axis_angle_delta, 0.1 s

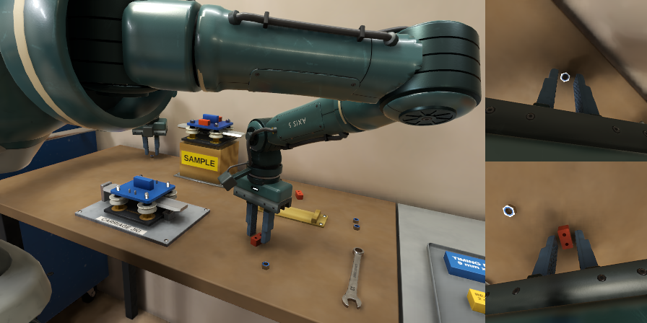R 329 -296 22, 0 0 -100, 30 95 0, 27. L 644 240 25, 17 10 -98, 50 -87 0, 24. Base. Camera -208 -482 365, 87 38 -32, 41 -91 6

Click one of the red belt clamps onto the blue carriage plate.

right position: 0.0 0.0 -0.6; rotation: -0.16 -0.17 -0.97 0.1
left position: 0.0 0.0 0.0
base: 0.0 0.0 0.0
